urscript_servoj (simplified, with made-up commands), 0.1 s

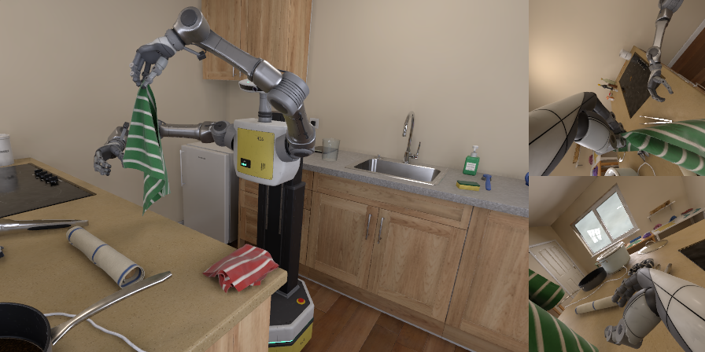R joints 55 79 -57 99 -45 19 -154, 671 -211 1090, 8 91 -41, 100 -9 0, 42, tips 14 21 134, 25 80 135, 6 80 136, -11 81 132. L joints 115 48 -58 85 98 -71 -17, 675 1 1387, 53 3 -84, -18 98 -8, 0, tips 17 -43 135, 26 -54 136, 6 -52 136, -11 -52 132. Torso joints 654. Base. Camera 1231 890 1400, -77 -58 -28, -61 79 4
right: servoj([0.9552, 1.3800, -0.9951, 1.7217, -0.7934, 0.3320, -2.6815])
right: rq_move(151)
right: set_thumb([0.014, 0.021, 0.134])
right: set_index([0.025, 0.080, 0.135])
right: set_middle([0.006, 0.080, 0.136])
right: set_ring([-0.011, 0.081, 0.132])
left: servoj([2.0005, 0.8335, -1.0107, 1.4802, 1.7130, -1.2376, -0.2996])
left: rq_move(255)
left: set_thumb([0.017, -0.043, 0.135])
left: set_index([0.026, -0.054, 0.136])
left: set_middle([0.006, -0.052, 0.136])
left: set_ring([-0.011, -0.052, 0.132])
set_torso([0.654])
set_base([0.000, 0.000, 0.0000])

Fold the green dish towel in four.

right: rq_move(150)
right: set_thumb([0.014, 0.022, 0.134])
left: servoj([2.0077, 0.8163, -0.9973, 1.4276, 1.7974, -1.2856, -0.4744])
left: rq_move(254)
left: set_thumb([0.019, -0.060, 0.129])
left: set_index([0.022, -0.043, 0.132])
left: set_middle([0.006, -0.047, 0.133])
